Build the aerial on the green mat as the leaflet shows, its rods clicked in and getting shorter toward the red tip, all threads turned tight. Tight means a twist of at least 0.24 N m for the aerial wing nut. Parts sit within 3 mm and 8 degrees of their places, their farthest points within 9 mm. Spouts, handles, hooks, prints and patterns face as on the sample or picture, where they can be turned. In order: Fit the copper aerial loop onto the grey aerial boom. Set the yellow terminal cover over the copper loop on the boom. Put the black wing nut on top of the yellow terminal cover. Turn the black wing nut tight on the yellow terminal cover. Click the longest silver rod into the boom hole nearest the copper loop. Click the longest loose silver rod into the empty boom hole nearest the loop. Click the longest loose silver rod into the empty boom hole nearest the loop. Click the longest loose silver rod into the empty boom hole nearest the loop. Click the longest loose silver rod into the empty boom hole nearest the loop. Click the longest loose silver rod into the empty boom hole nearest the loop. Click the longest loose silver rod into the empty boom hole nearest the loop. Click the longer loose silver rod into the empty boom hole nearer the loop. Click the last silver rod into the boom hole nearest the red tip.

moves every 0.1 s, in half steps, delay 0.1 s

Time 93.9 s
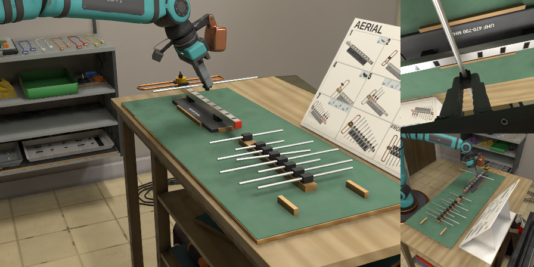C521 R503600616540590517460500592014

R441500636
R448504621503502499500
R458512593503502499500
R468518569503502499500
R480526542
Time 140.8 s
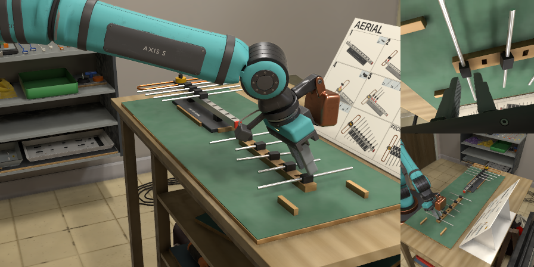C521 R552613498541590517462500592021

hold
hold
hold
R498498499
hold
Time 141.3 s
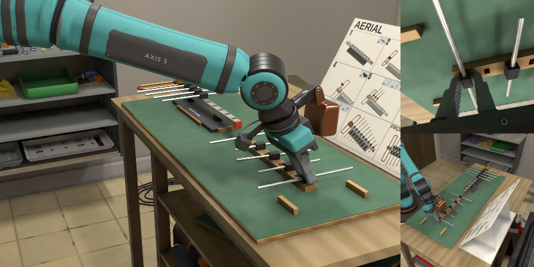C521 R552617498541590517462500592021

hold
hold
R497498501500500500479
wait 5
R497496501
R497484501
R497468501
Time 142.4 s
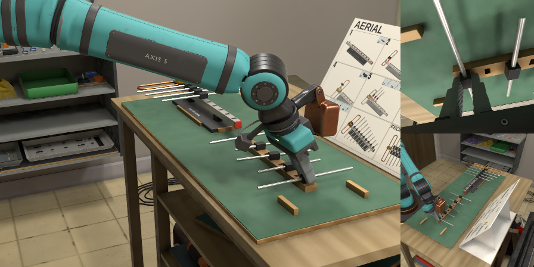C521 R552617498541590517462500592014

R497448503
R495434507
R490422520
R482416538
R468426571
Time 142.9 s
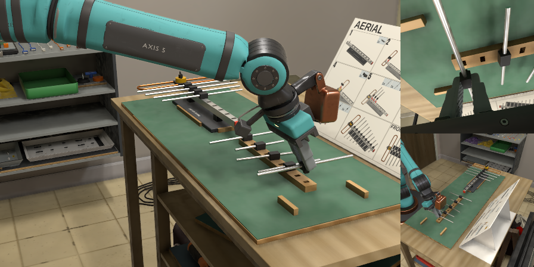C521 R552609499540590517462500592014

R455444603
R446466627
R440484640
R437492643
R436496645
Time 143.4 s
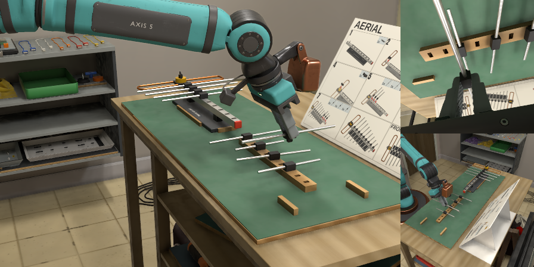C521 R545600516541590516462500592014

R436498645
R436496645
R438496645
R438496645
R438498645
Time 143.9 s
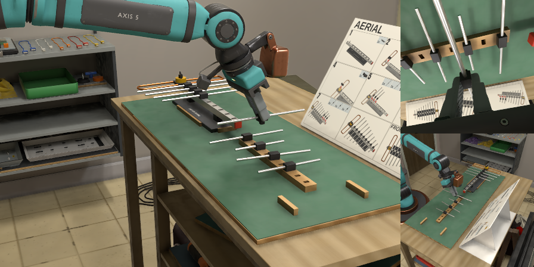C521 R533599543541590516462500593014

R436498645
R436498645
R437498643
R439498644
R439498644
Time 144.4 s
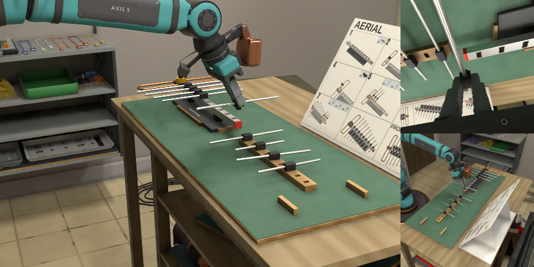C521 R522599571541590516462501592014

R439498644
R439498639
R443500628
R450506611
R462512588
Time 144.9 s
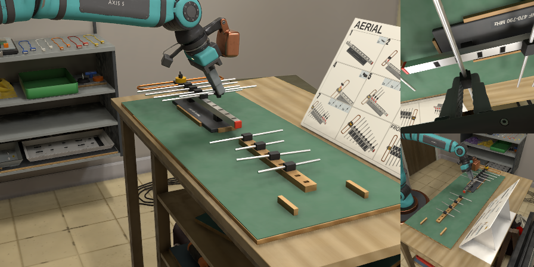C521 R511600597541590516462501592014

R472520564
R482526538
R490530520
R495524507
hold
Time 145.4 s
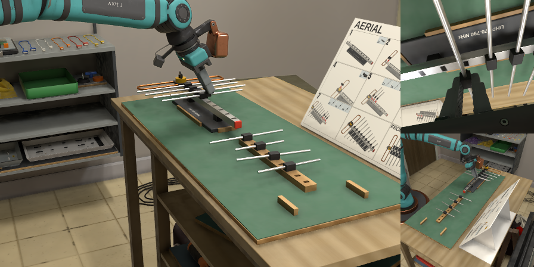C521 R506604610541590517462500592014

hold
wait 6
R500496496
hold
hold
R500504496
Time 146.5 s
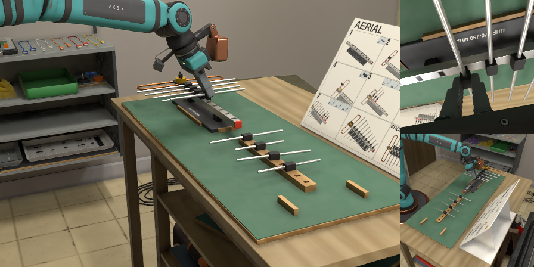C521 R505606610541590517462500592014

R500512496
R499522497
R499530497
R499536497
R500538496
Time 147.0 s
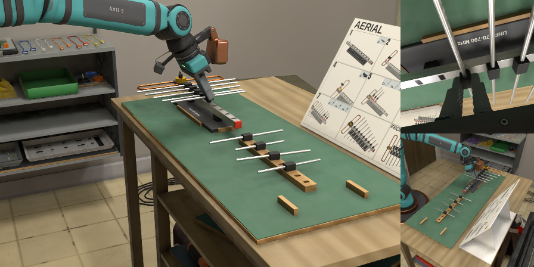C521 R505608610541590517462500592014

R498532495
R500530496
R500522496
R500512496
R500502496
R500494496
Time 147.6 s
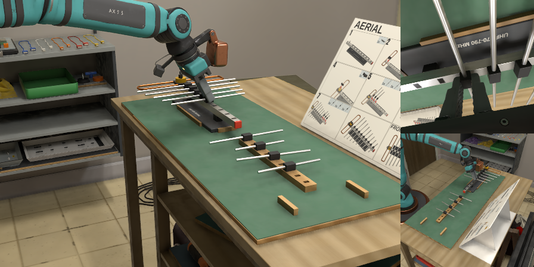C521 R505609610541590517462500592014

R500492496500502500500
hold
hold
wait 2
R498492495500500500510
R498492495500500500507
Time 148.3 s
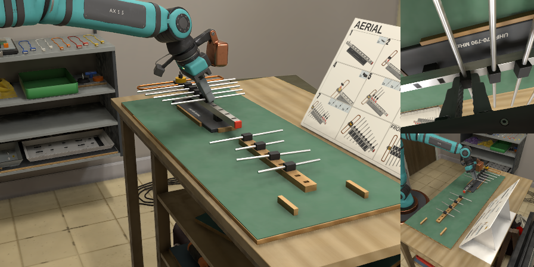C521 R505609610541590517462500592014

hold
hold
R500488500
R500474500
R502458490
R507446477
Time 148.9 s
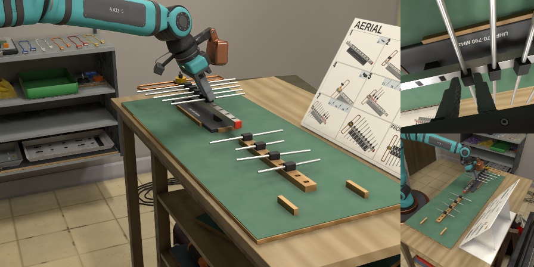C521 R506607610541590517462500592021

R520446447
R535456415
R546472383
R555486362
R558492353
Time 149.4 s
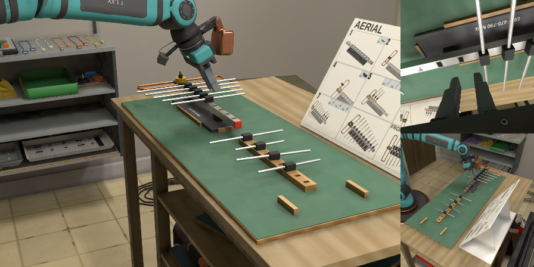C521 R510599600541590517462500592021

R560496350
R559498353
R556500359
R550508375
R541520396
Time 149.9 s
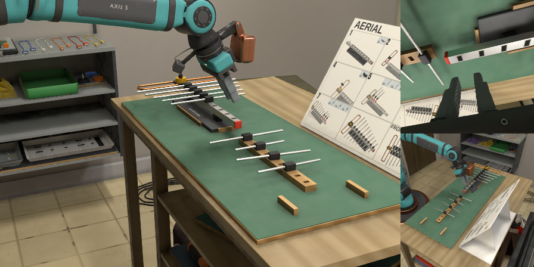C521 R521599573540590517462500592021

R530532422
R520540448
R510544470
R504544484
R500538494
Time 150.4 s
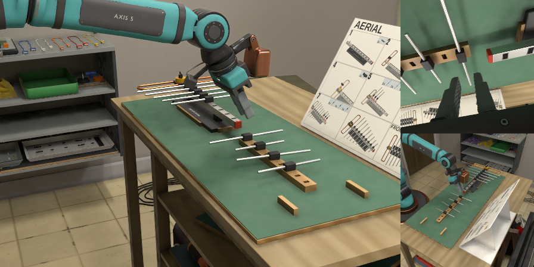C521 R527605558541590517462500592021

hold
hold
hold
hold
R498498499
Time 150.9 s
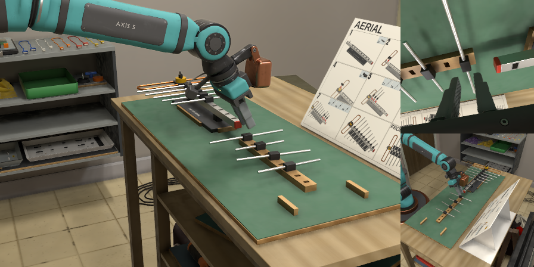C521 R527610557541590517462500592021

hold
hold
hold
hold
R498498499500498500500
R497498501
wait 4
R498508499500502500500
R498518499
R498530499
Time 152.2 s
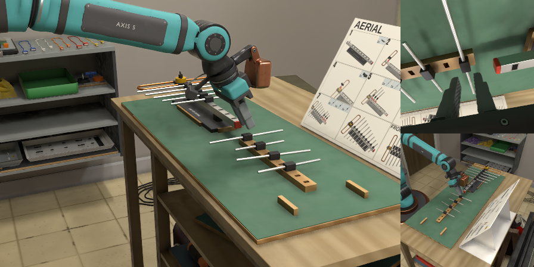C521 R527610558540590517461500592021

R498534499
R498532499
R498528499
R498518499
hold
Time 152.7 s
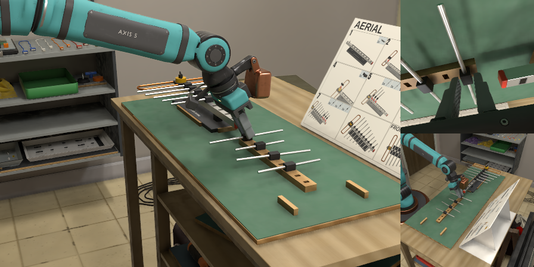C521 R527616558540590517462500592021

R498502499
hold
hold
R498498499500500500479
hold
hold
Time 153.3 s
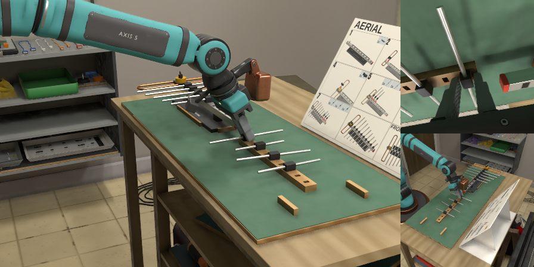C521 R527618558540590517462500592019

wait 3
R498490499
R500478500
R500460500
R497446501
R495432507
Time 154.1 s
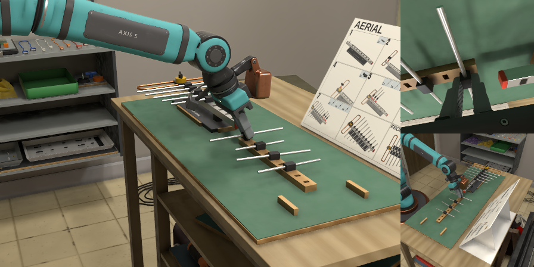C521 R527615558540590517462500592014

R490420520
R480420544
R466432577
R455452605
R446472625
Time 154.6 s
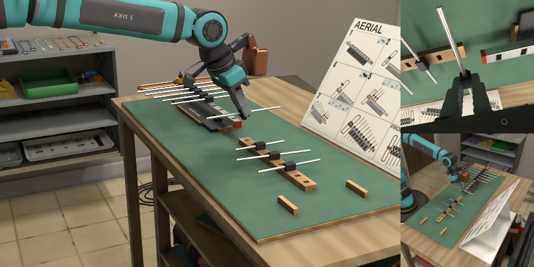C521 R525602563540590516462500592014

R442486632
R441494634
R444498626
R449502615
R458510593
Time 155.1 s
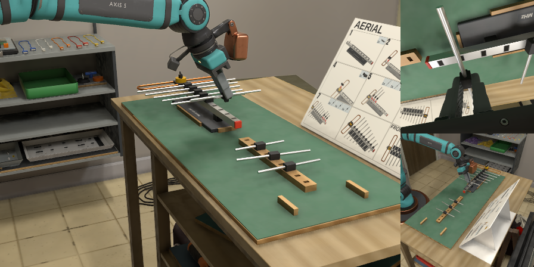C521 R515599586541590516462501593014

R469518571
R478524547
R487528527
R493524512
R497516503
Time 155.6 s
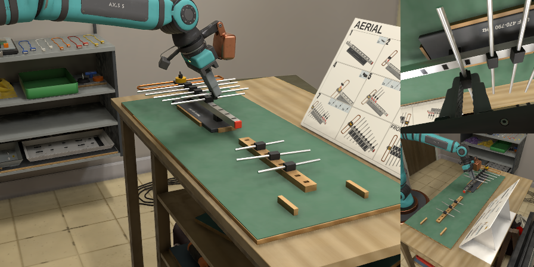C521 R509603600540590516462500592014

hold
R499502497
hold
hold
hold
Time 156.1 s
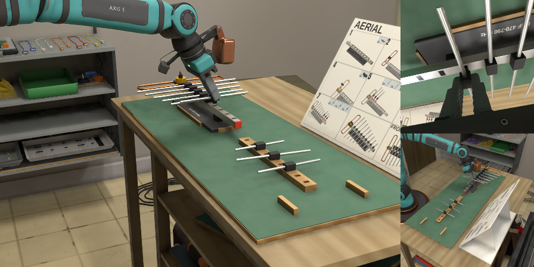C521 R509605601540590517462500592014

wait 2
R498502499
R498508499
R498514499
R499518497
R499524497
R499528497
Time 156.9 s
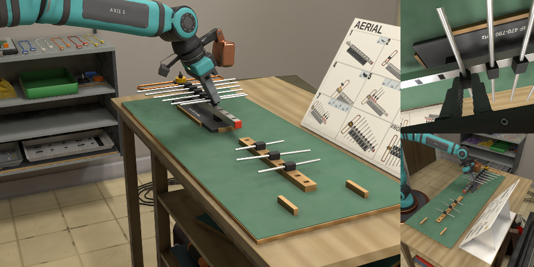C521 R509608601540590517462500592014

R498532499
R498532499
R500534500
R500532500
R499522497
R499512497
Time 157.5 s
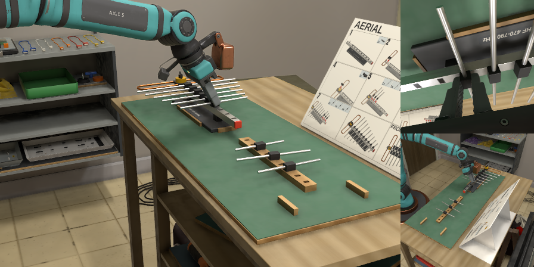C521 R509609601542589517462500592014

R499502497
R499494497
R498492499
hold
hold
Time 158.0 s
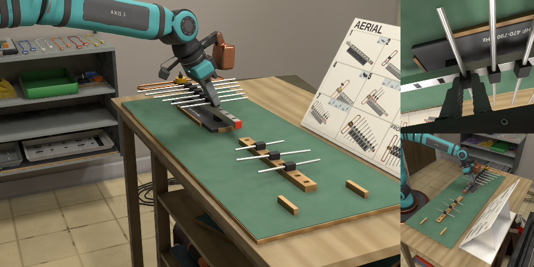C521 R509609601540590517462500592014

hold
R499492497500502500510
R499492497500502500507
hold
R498498499500500500500
R498496499
R498482499
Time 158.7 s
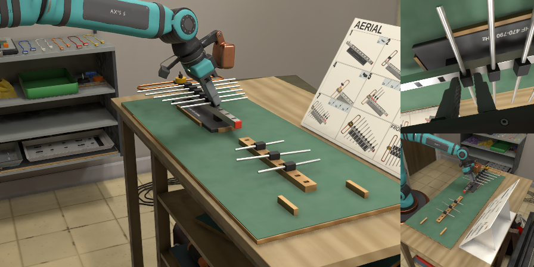C521 R509608601540590516462500593021

R500468496
R504452484
R511444468500502500500
R527450433500504500500
R541464400
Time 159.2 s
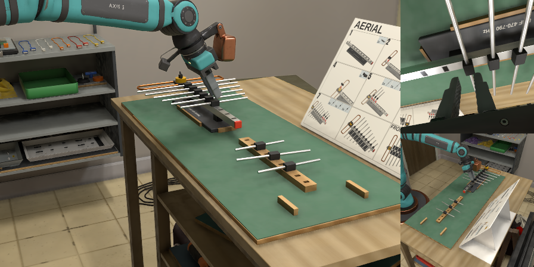C521 R510602599540590516463500593021

R550480374500506500500
R556490359500506500500
R559494353500508500500
R558496351500508500500
R560496349500508500500
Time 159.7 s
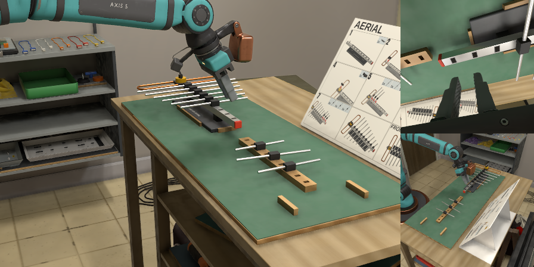C521 R520599576541590515466500594021

R559498351500508500500
R560498351498508499500
R559498353499508497500
R556500358499508497500
R552504367
